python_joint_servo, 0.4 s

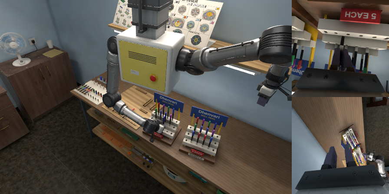R joints 38 137 -77 128 107 -48 -82, 130 -591 533, 0 0 -100, -94 33 0, 24. L joints -13 10 -92 89 -66 -75 92, 50 -76 147, 75 -20 -63, 26 97 0, 8. Torso joints 654. Base. Camera -807 -414 1171, 68 37 -63, 48 -88 -1
right.servo_j([0.655, 2.387, -1.351, 2.228, 1.866, -0.838, -1.434])
right.gripper.move(0.024)
left.servo_j([-0.231, 0.182, -1.605, 1.546, -1.155, -1.310, 1.610])
left.gripper.move(0.008)
torso.move(0.654)
base.move(0.000, 0.000, 0.000)

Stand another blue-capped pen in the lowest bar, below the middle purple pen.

right.servo_j([0.655, 2.386, -1.351, 2.226, 1.866, -0.839, -1.435])
left.servo_j([-0.196, 0.097, -1.603, 1.411, -1.204, -1.288, 1.674])
left.gripper.move(0.006)
